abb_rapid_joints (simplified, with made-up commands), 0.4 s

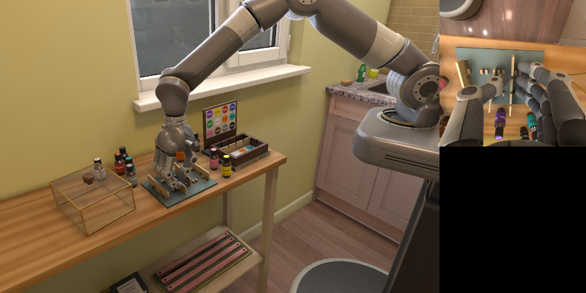R joints -26 52 13 79 -27 57 -48, 600 386 59, 2 4 -100, 26 97 5, 13, tips 0 -19 176, 30 18 178, 0 17 178, -30 18 178. Torso joints 817. Base. Camera 64 930 543, 51 -73 -45, -83 -56 -1
MoveAbsJ [-26.5,51.5,13.3,79.0,-27.1,56.6,-47.7], v10, fine, tool0;
g_MoveTo 12.9;
Set_thumb [0.0,-19.4,176.0];
Set_index [30.3,17.9,178.2];
Set_middle [0.0,16.8,177.9];
Set_ring [-30.3,17.5,178.0];
Set_torso [816.9];
Set_base [0.0,0.0,0.0];

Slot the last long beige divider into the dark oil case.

MoveAbsJ [-24.1,56.0,13.7,72.7,-27.1,58.3,-52.0], v150, fine, tool0;
g_MoveTo 13.5;
Set_thumb [0.0,-19.7,176.1];
Set_index [30.3,17.8,178.2];
Set_middle [0.0,17.1,178.1];
Set_ring [-30.3,17.4,178.1];
